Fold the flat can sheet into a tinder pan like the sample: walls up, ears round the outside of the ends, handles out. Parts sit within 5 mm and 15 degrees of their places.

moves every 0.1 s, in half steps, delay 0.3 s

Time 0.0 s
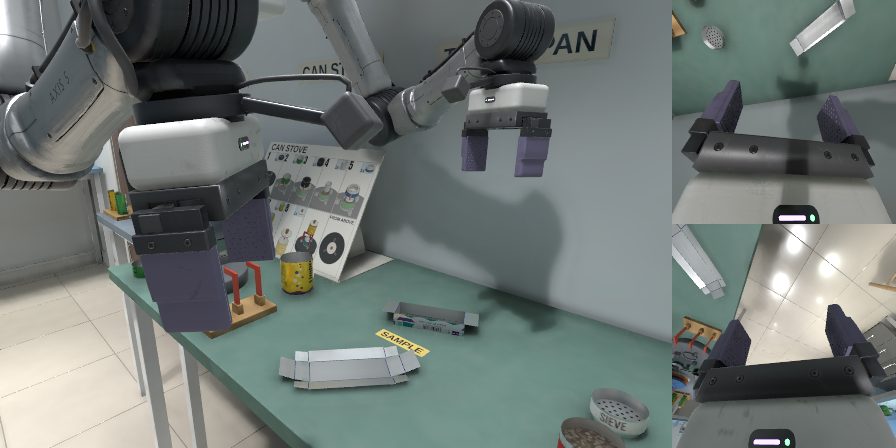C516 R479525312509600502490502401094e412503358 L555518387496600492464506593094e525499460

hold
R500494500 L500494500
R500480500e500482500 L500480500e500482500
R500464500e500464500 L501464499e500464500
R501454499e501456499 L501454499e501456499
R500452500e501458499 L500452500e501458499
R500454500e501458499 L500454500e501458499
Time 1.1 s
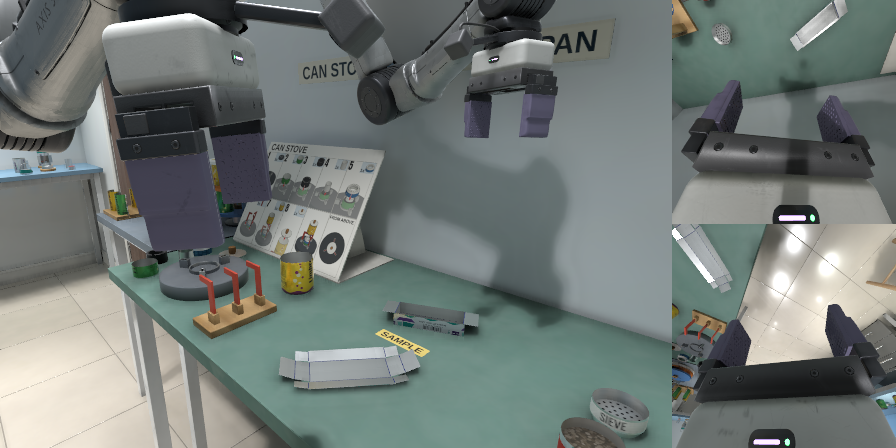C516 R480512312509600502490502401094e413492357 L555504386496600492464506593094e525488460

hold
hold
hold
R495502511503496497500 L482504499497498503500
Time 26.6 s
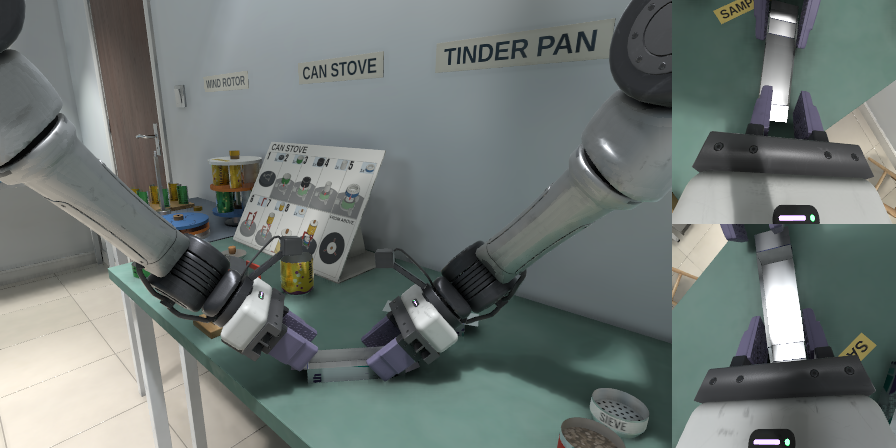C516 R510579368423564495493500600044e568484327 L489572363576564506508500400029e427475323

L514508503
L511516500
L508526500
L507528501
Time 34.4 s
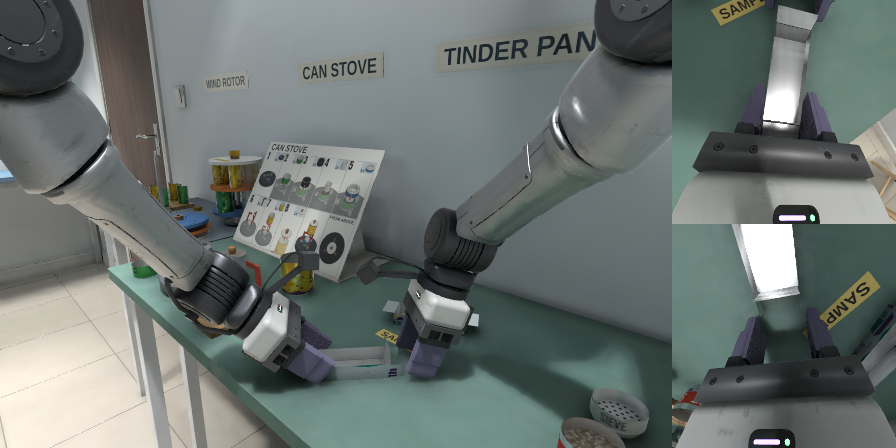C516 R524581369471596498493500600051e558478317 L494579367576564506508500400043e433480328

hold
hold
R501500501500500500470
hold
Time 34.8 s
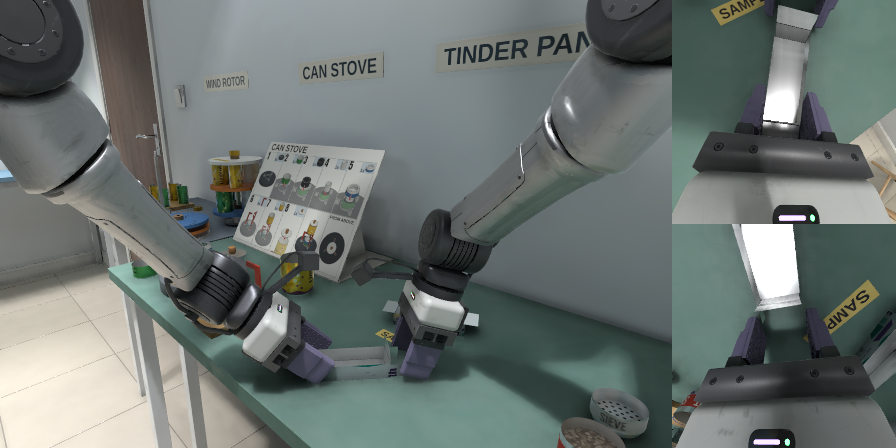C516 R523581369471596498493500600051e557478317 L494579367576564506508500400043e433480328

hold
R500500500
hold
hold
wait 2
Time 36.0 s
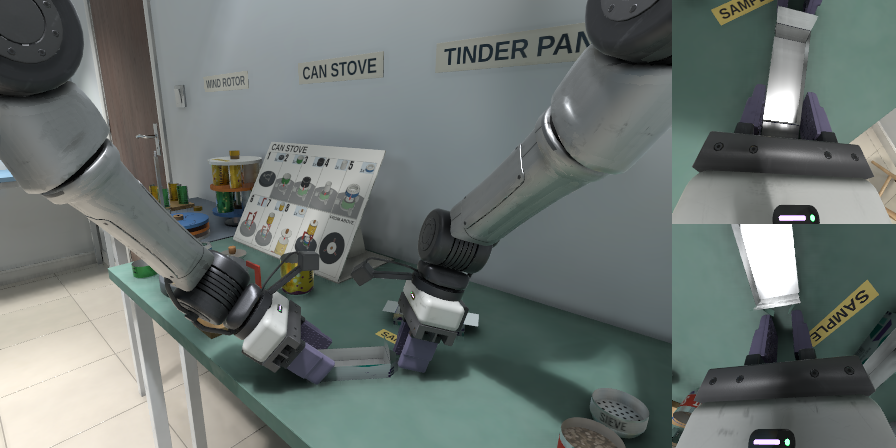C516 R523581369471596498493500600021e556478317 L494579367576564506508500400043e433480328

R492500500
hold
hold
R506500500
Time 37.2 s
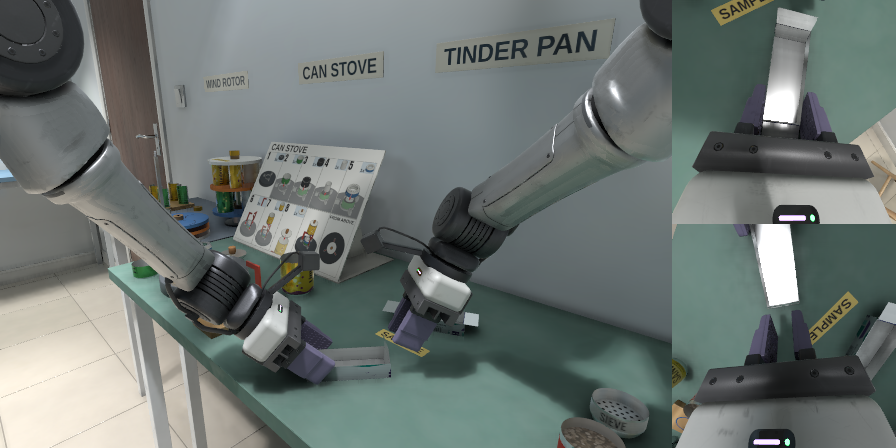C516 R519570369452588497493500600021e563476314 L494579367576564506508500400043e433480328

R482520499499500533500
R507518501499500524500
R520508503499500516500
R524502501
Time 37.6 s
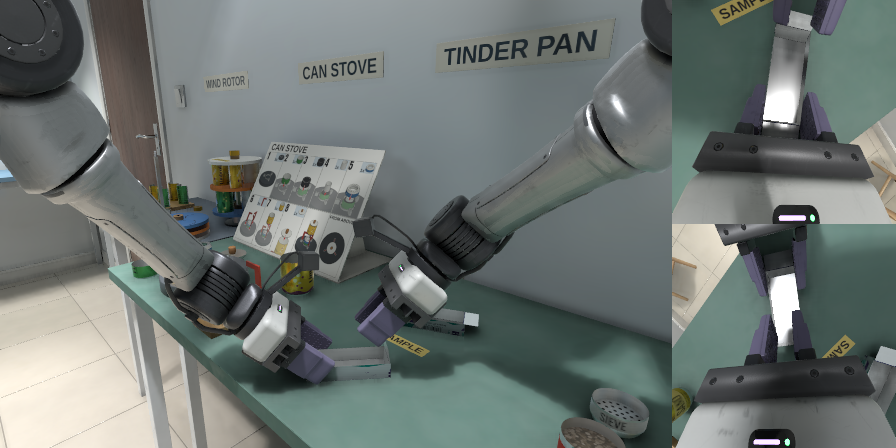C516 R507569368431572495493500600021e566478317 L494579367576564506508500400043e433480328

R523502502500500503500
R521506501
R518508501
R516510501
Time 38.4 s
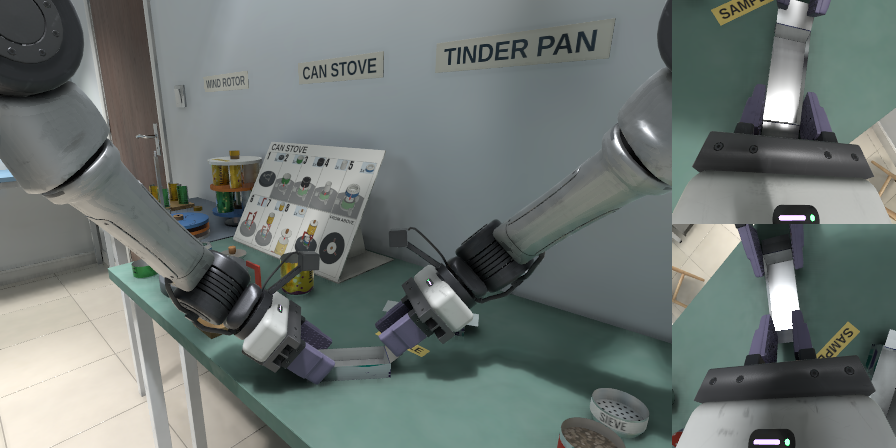C516 R515572368424564495493500600021e574481322 L494579367576564506508500400043e433480328

hold
R500496500
R499492501
hold
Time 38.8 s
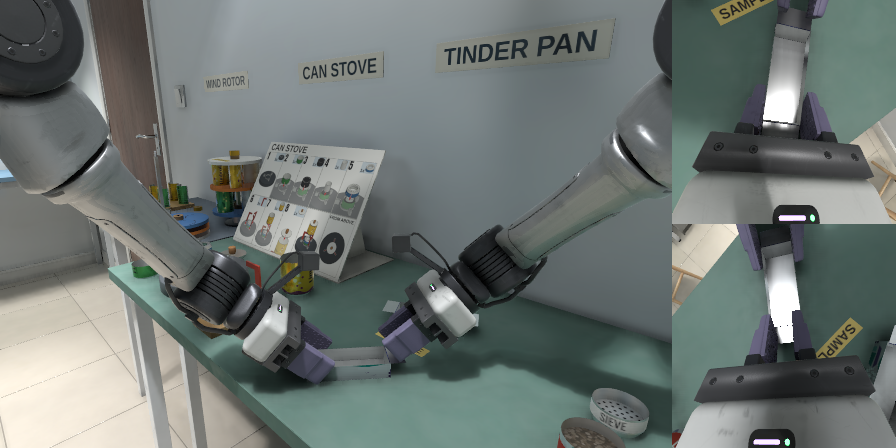C516 R515574368424564495493500600021e574481323 L494579367576564506508500400043e433480328

R500496500
hold
hold
L500500500
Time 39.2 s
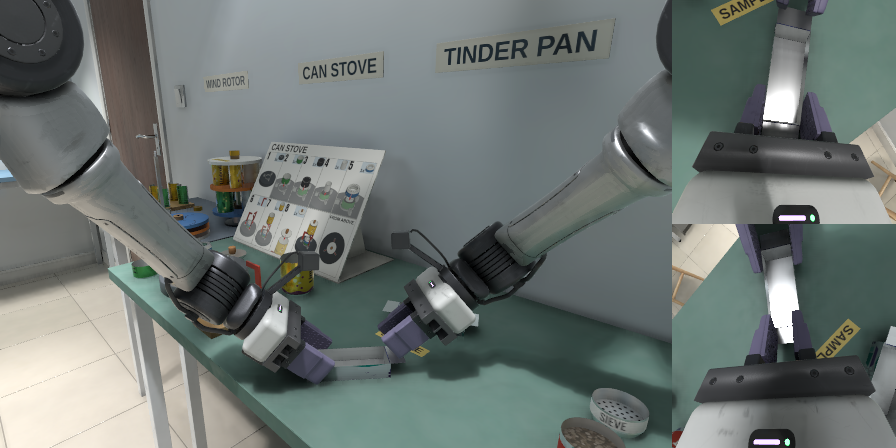C516 R515573369424564495493500600021e574481323 L494579367576564506508500400043e433480328

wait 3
R500492500500500500540 L500500500500500500540
R500480500499500501540 L500500500500500500540
R501468499499500501540 L500500500500500500540
R503460500501500501540 L500500500500500500540
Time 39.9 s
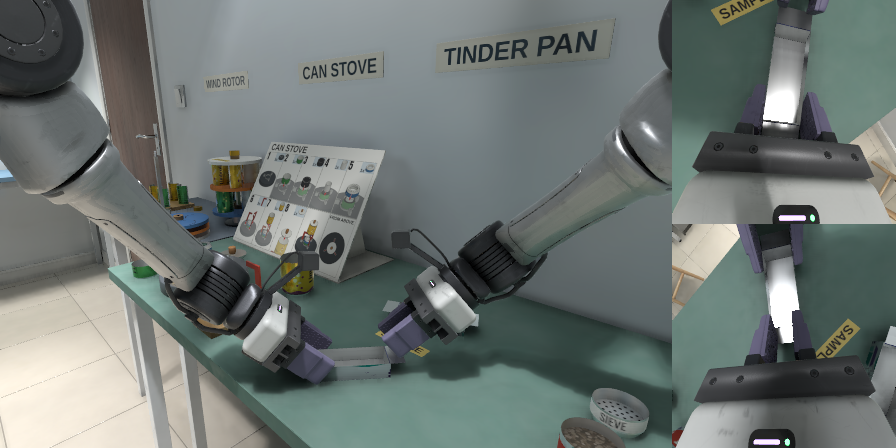C516 R515572368424564495493500600021e574481322 L494579367576564506508500400043e433480328

R500456500500500503540 L500498500500500500540
R500456500500500503540 L500494500500500500540
R501456501500500503540 L494472500500500500532
R501456501500500503538 L487446499500500497500
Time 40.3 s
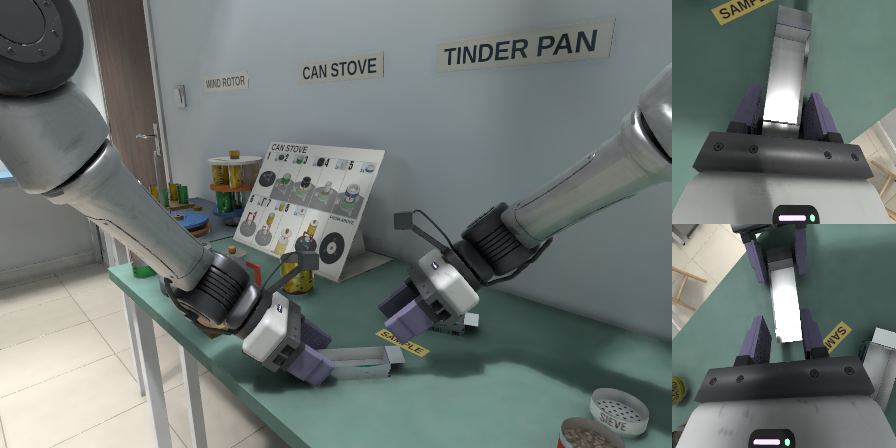C516 R516565368423564495493500600042e576478319 L494579367576564506508500400057e433480328

R500458500 L480424497
R499462499 L479412499500500497500
R500470500499500501500 L482414499501502496500
R500482500 L484422499
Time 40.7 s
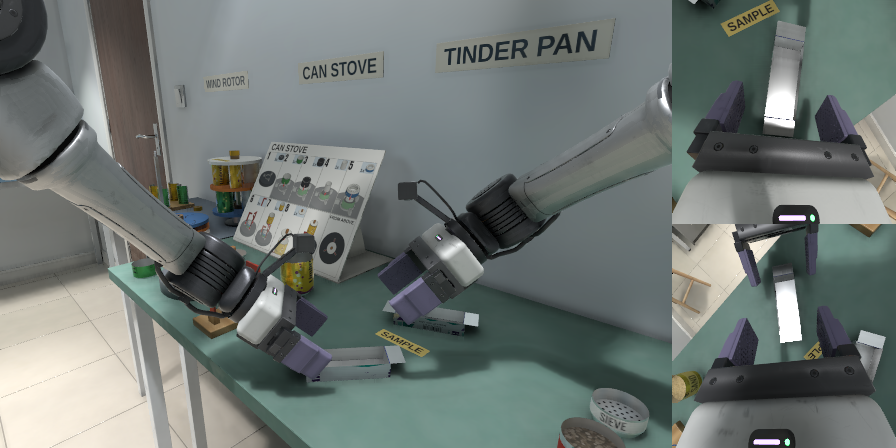C516 R516555369422562495493500600078e579475314 L492571367577564506508500400093e429477325

R501492501 L489442500500500497500
R500498500 L492464500
L494482500
L497492500
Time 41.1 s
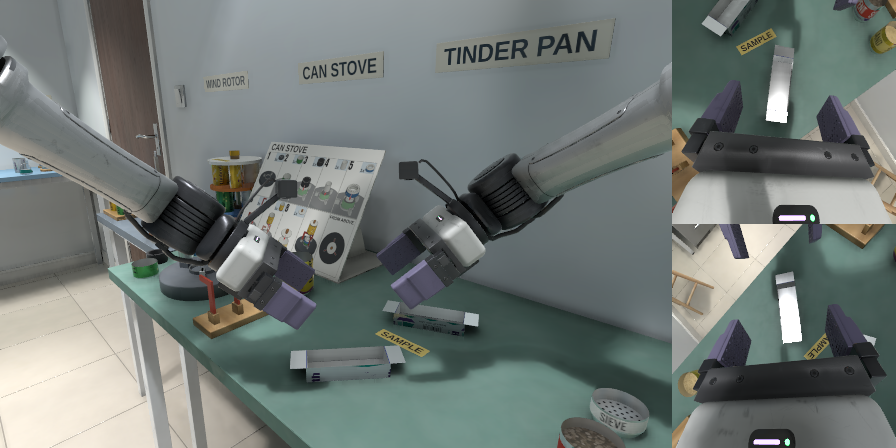C516 R516549368422562494493500600094e580473311 L488553366578562506507500400094e418468317

hold
hold
hold
hold
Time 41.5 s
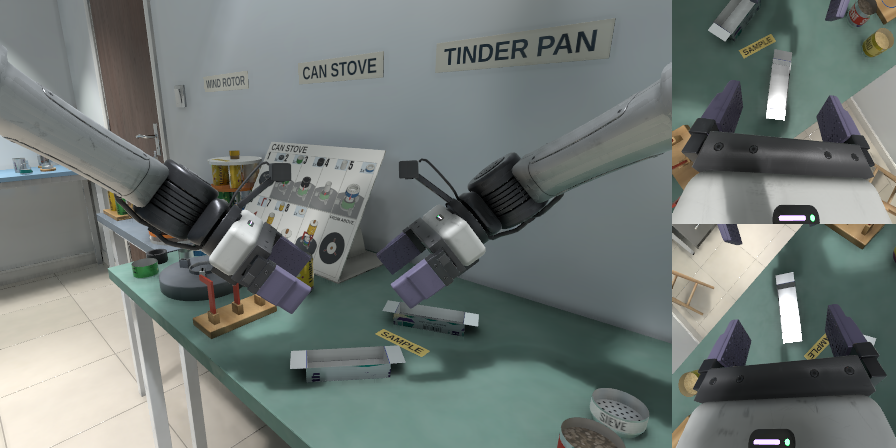C516 R516549368422562494493500600094e580473311 L487549366578562506507500400094e416465315

hold
hold
hold
hold
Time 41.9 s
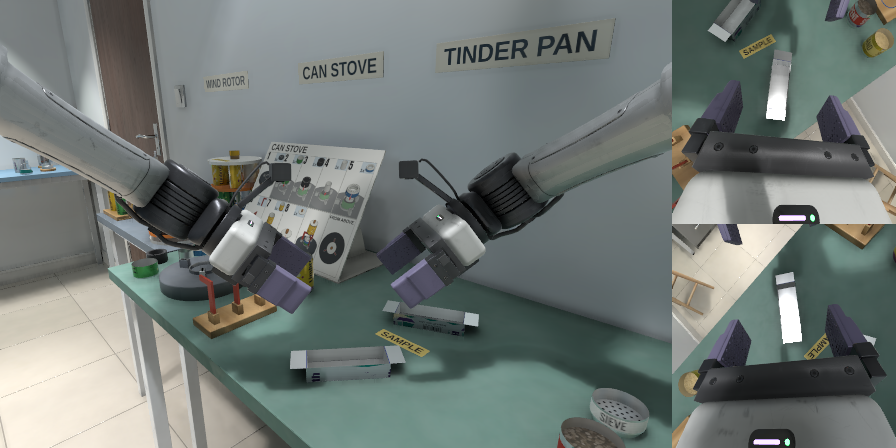C516 R516549368422562494493500600094e580473311 L487549366578562506507500400094e416465315

hold
hold
hold
hold
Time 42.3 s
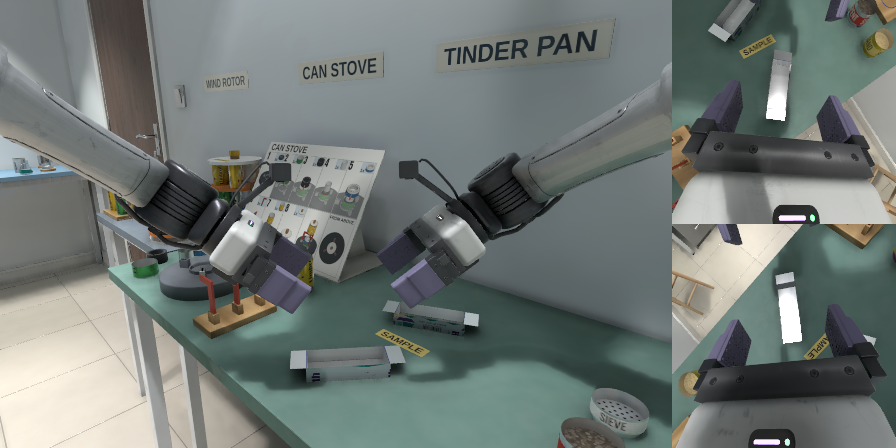C516 R516549368422562494493500600094e580473311 L487549366578562506507500400094e416465315

done
